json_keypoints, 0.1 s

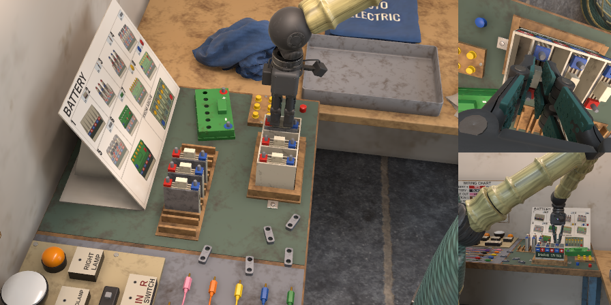R 634 -304 133, 0 0 -100, -42 91 0, 12. Camera 124 715 1133, 38 -60 -70, -83 -55 2
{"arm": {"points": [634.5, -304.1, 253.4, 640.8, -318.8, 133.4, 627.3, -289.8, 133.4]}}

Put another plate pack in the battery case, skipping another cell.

{"arm": {"points": [634.5, -304.9, 246.6, 640.5, -318.5, 126.6, 628.1, -291.7, 126.6]}}
